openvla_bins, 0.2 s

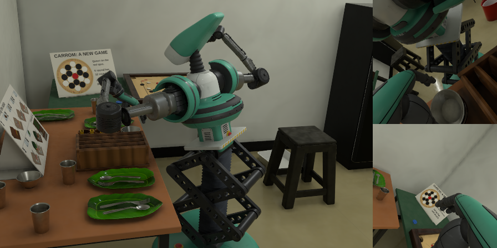R -11 -390 2279, -48 74 47, -81 -58 11, 96, tips 15 -12 123, 21 106 124, 4 106 125, -13 107 122, -28 104 102. L -253 -15 1923, -5 93 36, -97 4 -24, 96, tips 15 12 123, 24 -104 125, 6 -106 125, -10 -40 66, -21 -39 59. Base. Camera 816, 4 -93 -36

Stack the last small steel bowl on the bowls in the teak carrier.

128 128 128 128 128 128 255 128 128 128 128 128 128 128 128 128 128 128 128 128 128 128 127 121 123 126 121 125 255 128 128 128 128 128 128 128 128 128 128 128 128 128 128 128 128 128 128
